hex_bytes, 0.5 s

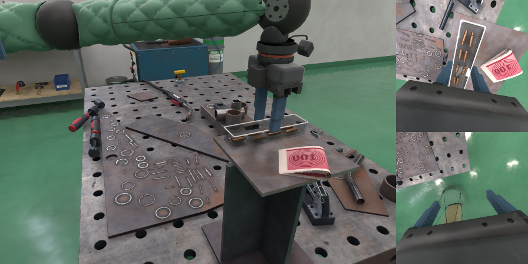R -226 68 276, 0 100 0, 34 0 -94, 110. L 139 239 490, 0 100 0, 36 0 -93, 44. Camera 564, 0 48 88, 100 0 0

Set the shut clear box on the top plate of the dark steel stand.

8008008008008008000007F680180D800800800792
